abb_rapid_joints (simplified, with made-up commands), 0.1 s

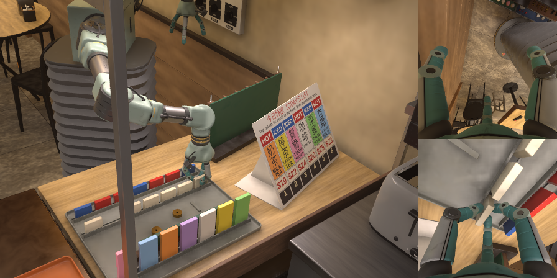R joints 74 69 -95 100 -124 84 58, 435 -427 42, 0 1 -100, -66 75 0, 17, tips 0 -17 147, 14 9 146, -14 9 146. L joints -25 130 34 142 -85 75 -45, 299 261 288, 0 0 -100, 0 -100 0, 142, tips 0 82 147, 71 -41 147, -71 -41 147. Torso joints 456. Base. Camera 525 -1626 974, -5 84 -54, 100 9 5
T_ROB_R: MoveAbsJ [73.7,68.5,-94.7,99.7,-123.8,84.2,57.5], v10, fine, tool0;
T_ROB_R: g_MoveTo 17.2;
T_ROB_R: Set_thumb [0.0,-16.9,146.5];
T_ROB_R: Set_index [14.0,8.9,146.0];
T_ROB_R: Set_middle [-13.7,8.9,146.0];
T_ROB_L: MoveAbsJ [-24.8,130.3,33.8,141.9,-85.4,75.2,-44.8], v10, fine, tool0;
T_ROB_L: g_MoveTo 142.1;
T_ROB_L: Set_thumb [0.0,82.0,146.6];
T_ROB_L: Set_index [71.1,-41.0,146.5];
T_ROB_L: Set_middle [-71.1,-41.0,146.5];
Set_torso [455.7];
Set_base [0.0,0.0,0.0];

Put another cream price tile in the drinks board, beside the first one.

T_ROB_R: g_MoveTo 0.0;
T_ROB_R: Set_thumb [0.0,-9.9,144.5];
T_ROB_R: Set_index [9.6,5.3,144.1];
T_ROB_R: Set_middle [-9.3,5.2,144.1];
